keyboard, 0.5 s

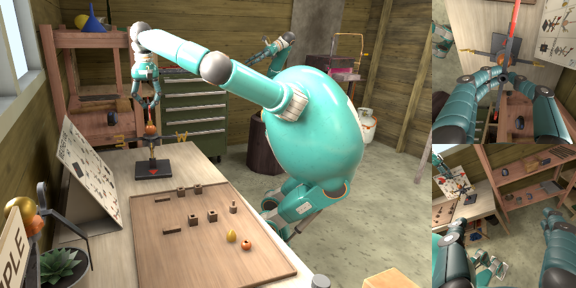R 196 164 1566, -82 50 -29, -21 21 95, 126, tips 0 -75 146, 12 74 147, -12 74 147. L -235 258 1001, 2 100 2, -94 3 -35, 8, tips 0 14 145, 12 -10 146, -12 -13 147. Base. Camera 525, 1 37 93, 100 -2 0

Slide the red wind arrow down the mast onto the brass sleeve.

L> f3 x8
